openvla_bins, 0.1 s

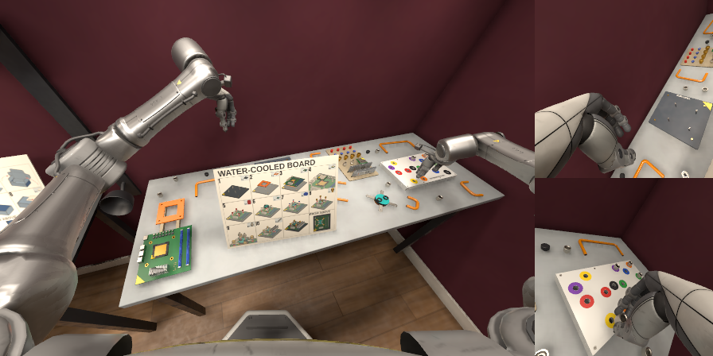R 682 -20 793, -1 68 73, 74 -49 47, 10, tips 16 35 134, 26 60 135, 6 64 135, -11 47 60. L -143 -192 646, 2 78 62, -21 61 -77, 29, tips 15 -28 134, 26 -73 136, 7 -73 136, -11 -43 71. Base. Camera 1458, 0 -68 -74

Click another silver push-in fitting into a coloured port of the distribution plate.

131 130 133 128 129 131 0 128 128 128 128 128 128 128 128 128 128 128 128 128 128 128 128 128 128 70 128 128 128 128 128 128 128 128 128 128 128 128 128 128 128
